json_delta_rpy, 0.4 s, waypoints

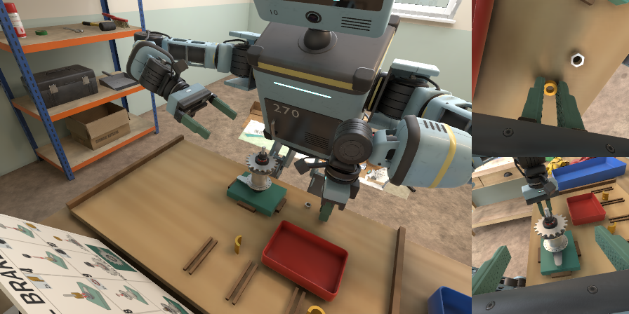R 422 -110 198, -3 94 -34, 100 3 0, 110. L 387 185 38, -2 0 -100, -98 -20 2, 17. Base. Camera 874 200 495, -70 -40 -59, -53 84 6

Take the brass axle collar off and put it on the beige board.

{"right": {"position": {"x": 0.0, "y": 0.3, "z": 0.7}, "rotation": {"roll": -0.1, "pitch": -0.1, "yaw": -0.4}}, "left": {"position": {"x": 0.3, "y": 0.0, "z": -7.3}, "rotation": {"roll": -0.1, "pitch": 0.0, "yaw": 0.1}, "grip": 0.00}, "base": {"forward": 0.0, "left": 0.1, "turn_left": 0.0}}
